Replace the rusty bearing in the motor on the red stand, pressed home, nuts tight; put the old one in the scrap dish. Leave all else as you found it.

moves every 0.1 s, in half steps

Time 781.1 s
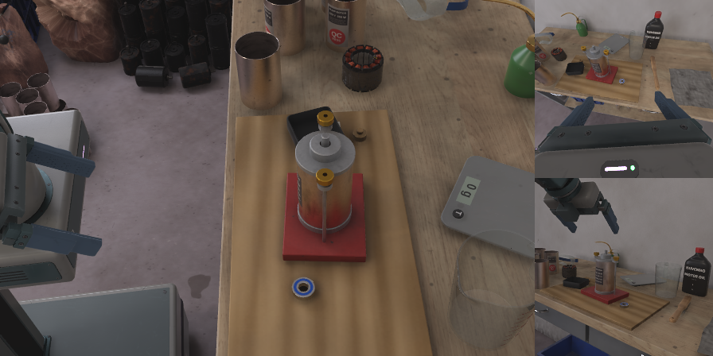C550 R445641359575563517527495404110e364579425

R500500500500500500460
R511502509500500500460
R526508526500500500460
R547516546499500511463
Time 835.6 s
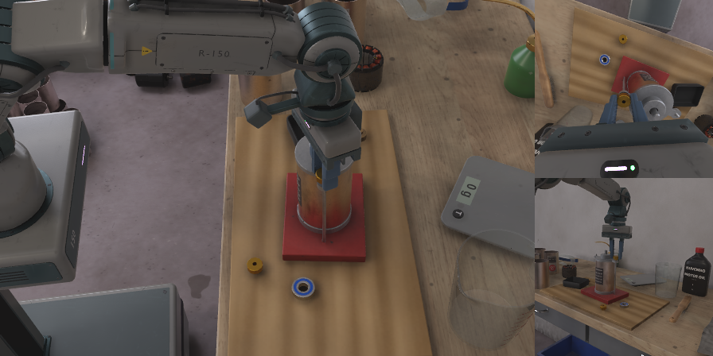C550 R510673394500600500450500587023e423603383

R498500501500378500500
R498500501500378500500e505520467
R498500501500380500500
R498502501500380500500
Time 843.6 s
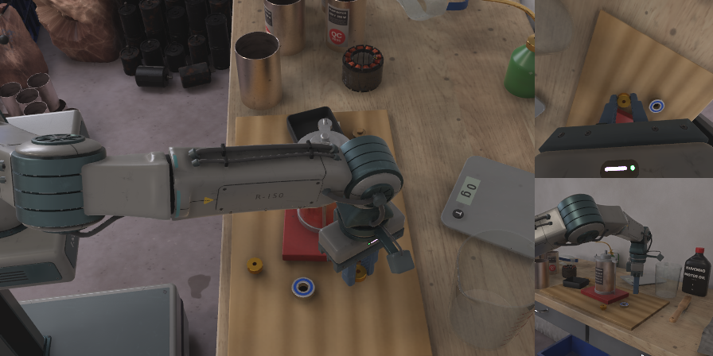C550 R522709375500600500414500449023e436634362

R499548498500514500500e507518496
R499530498e505512496
R500522500e503510497
R500512500e502504499
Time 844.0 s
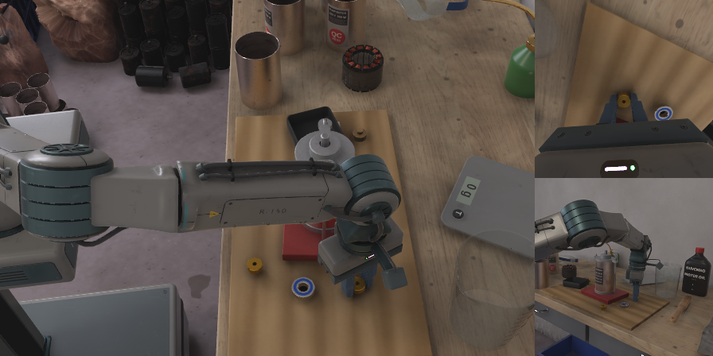C550 R522715375500600500412500453023e437637361

Re500502500
hold
hold
R500502500500500500537
R500500500
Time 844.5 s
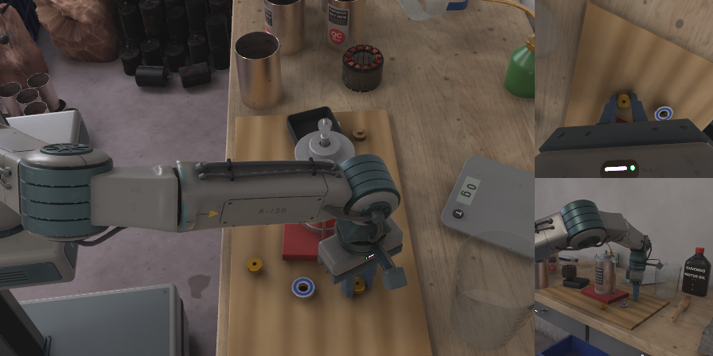C550 R522715375500600500412500453029e437637361

R500498500
R500490500
R500472500497498497500
R502452499496492493500
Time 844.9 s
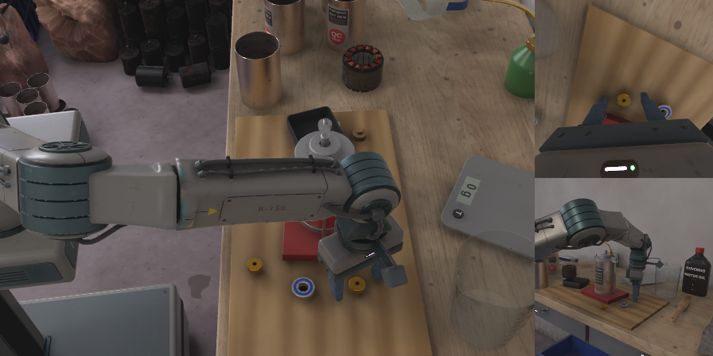C550 R522713375501600500412501452060e436635361

R502422501491484484500
R504398501486476475500e450434500
R504384507480470468500e438424504
R500384515475468466500e434420509
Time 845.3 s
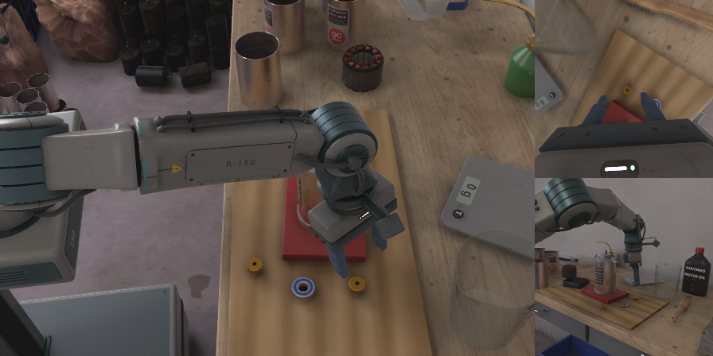C550 R523693376519598491422509438060e427622362

R495390533473466466500e431418521
R488400552472468469500e432420533
R479420571471472471500e438422545
R472438588469474474500e442424559
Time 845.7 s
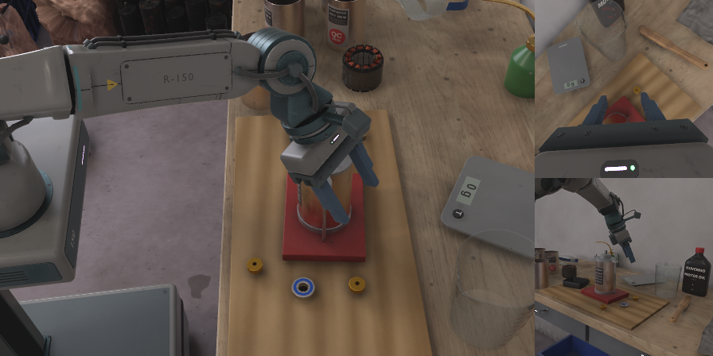C550 R521672386544587479441511420060e413605368

R467454593467472472500e446428572
R469466593465474473500e452436579
R474478574476484482500
R482486551
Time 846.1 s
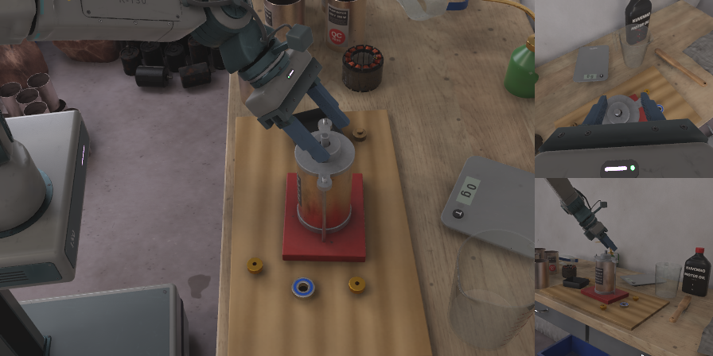C550 R514664405563571470457500410060e403592384

R492492523500498500500
hold
R500500500
hold
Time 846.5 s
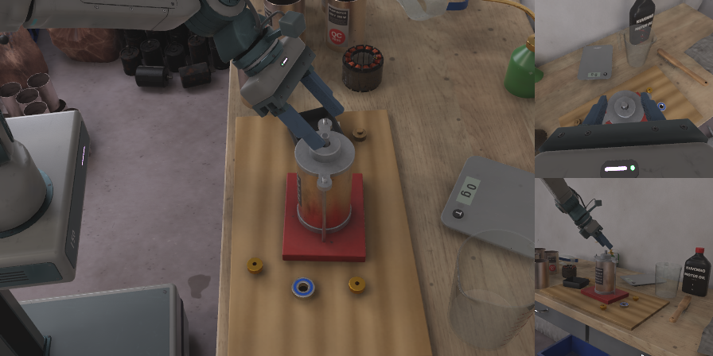C550 R513663408564571471458500409060e402591386

R500504500
R500516500
R502530501
R502534499
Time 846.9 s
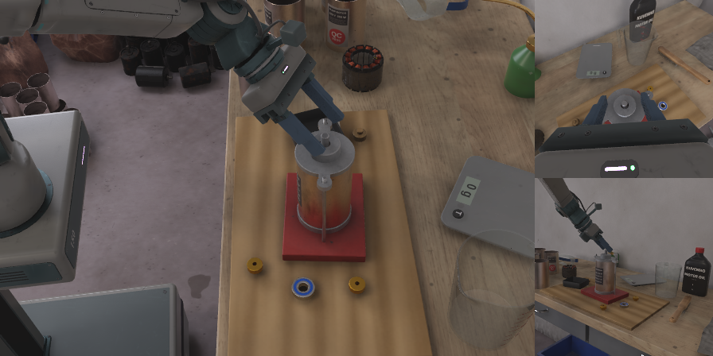C550 R513667408564571471458500409060e404591385

R500530500
R500526500
R500524500
R500514500
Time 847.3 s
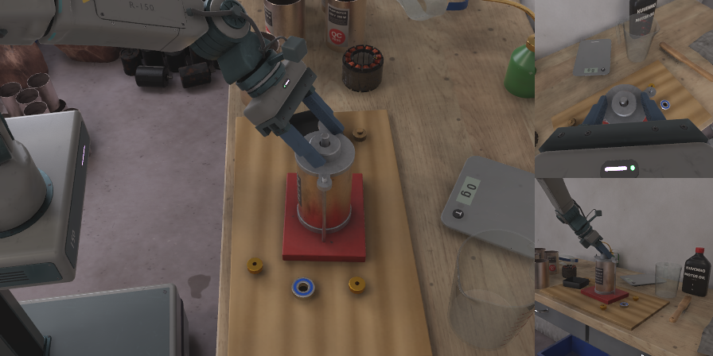C550 R513673408564571471458500409060e407593385

R500504500
hold
R500500500
R500500500500500500477
hold
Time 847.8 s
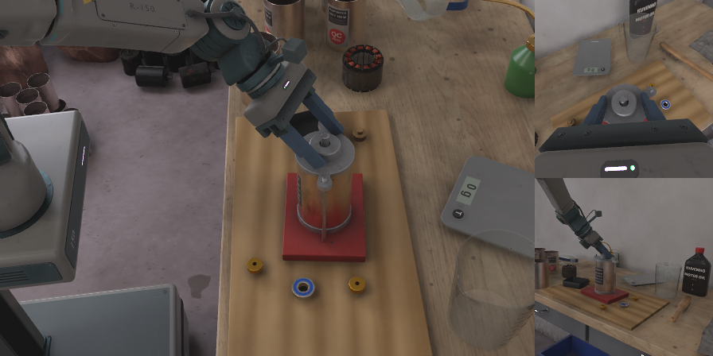C550 R513673408564571471458500409060e407593385

hold
hold
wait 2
R500490500500500500490e498500494
R500482500
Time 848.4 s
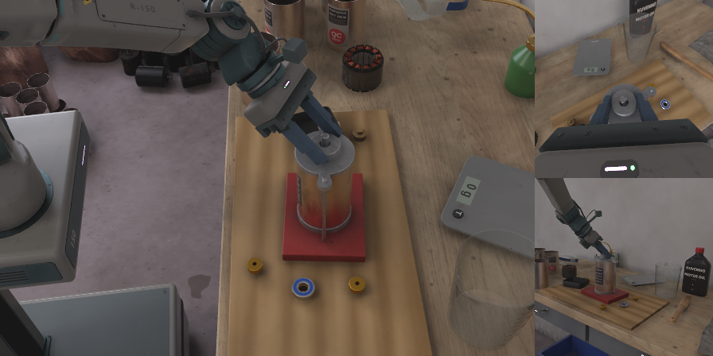C550 R513673408563572471458500409044e407593384

R500472500
R500466500
R500474500
hold
